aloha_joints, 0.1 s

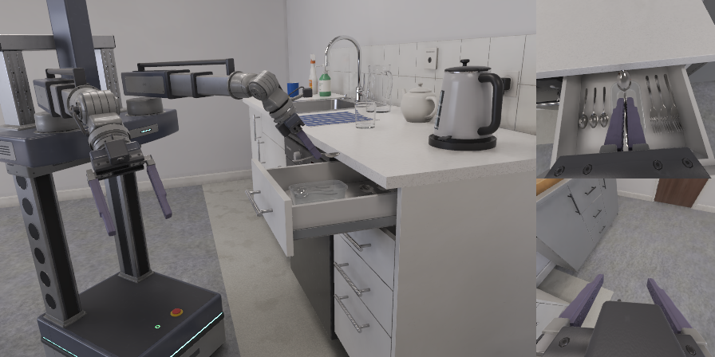R joints 24 100 100 0 -45 6, 756 -478 183, 65 -28 -70, -47 -88 -8, 80. L joints -13 113 139 -31 -72 -117, 783 116 156, 41 40 -82, 70 -71 0, 5. Torso joints 630. Camera 1278 -881 428, -53 80 -29, 84 54 -6
[-0.231, 0.113, 0.139, -0.537, -1.261, -2.044, 0.06, 0.411, 0.100, 0.100, -0.002, -0.781, 0.110, 1.00, 0.630]

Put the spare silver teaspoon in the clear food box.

[-0.231, 0.113, 0.139, -0.539, -1.260, -2.043, 0.00, 0.411, 0.100, 0.100, -0.002, -0.780, 0.110, 1.00, 0.625]
